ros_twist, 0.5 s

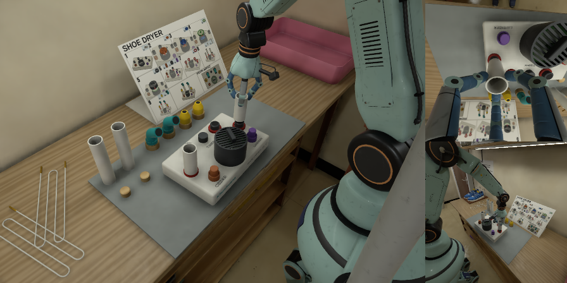R 415 -136 184, 4 5 -100, 48 87 7, 33, tips 0 -24 146, 23 13 146, -20 12 146. Base. Camera 2 531 756, 44 -56 -70, -78 -62 1

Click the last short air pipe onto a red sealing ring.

twist: {linear: {x: -0.001, y: -0.002, z: -0.005}, angular: {x: 0.00, y: 0.01, z: 0.00}}
gripper: {position: 0.018}
thumb: {thumb_x: 0.000, thumb_y: 0.000, thumb_z: 0.000}
index: {index_x: 0.000, index_y: 0.002, index_z: 0.002}
middle: {middle_x: 0.000, middle_y: 0.002, middle_z: 0.000}
cmd_vel: {linear: {x: 0.000, y: 0.000}, angular: {z: 0.000}}
